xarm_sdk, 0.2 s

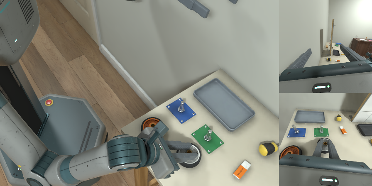R 685 -243 840, 64 43 -64, 55 -83 0, 23. L 707 64 1129, 78 -63 -9, -61 -78 17, 128. Camera 614 -619 1619, -12 58 -81, 98 18 -1
right.set_servo_cartesian([685.0, -242.5, 839.7, -179.8, -50.0, 33.5])
right.set_gripper_position(155)
left.set_servo_cartesian([707.2, 64.0, 1129.3, 117.3, -78.7, 24.3])
left.set_gripper_position(850)

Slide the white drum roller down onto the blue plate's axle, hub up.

right.set_servo_cartesian([685.0, -242.9, 860.5, -179.8, -50.1, 33.5])
right.set_gripper_position(1)
left.set_servo_cartesian([707.3, 64.0, 1129.3, 117.1, -78.7, 24.4])
